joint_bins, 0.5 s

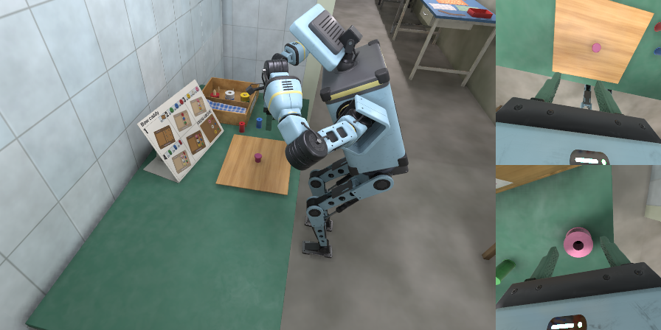R joints 134 71 -116 117 89 -77 45, 433 -365 43, -1 1 -100, -1 -100 -1, 79. L joints 140 62 -77 122 115 -111 66, 382 286 283, 0 1 -100, 1 -100 -1, 65. Torso joints 371. Base. Camera 282 1204 912, 14 -72 -68, -97 -22 3

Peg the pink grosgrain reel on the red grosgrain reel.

120 124 120 124 121 141 129 184 127 128 127 129 127 129 128 150 130 128 128 128
